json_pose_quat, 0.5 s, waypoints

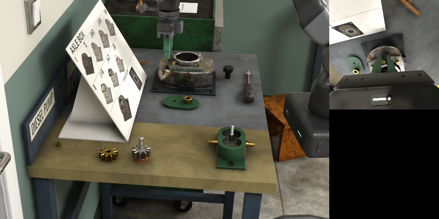R 532 -262 949, 0 0 -100, -30 -95 0, 15. Base. Camera 664 1306 1608, -7 -87 -48, -100 7 2
{"arm": {"position": [0.532, -0.262, 0.949], "rotation": [0.002, -0.989, 0.150, 0.001], "gripper": 0.015}, "base": [0.000, 0.000, 0.000]}

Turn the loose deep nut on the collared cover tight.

{"arm": {"position": [0.529, -0.256, 0.949], "rotation": [-0.001, -0.989, 0.150, 0.001], "gripper": 0.013}, "base": [0.000, 0.000, -0.001]}
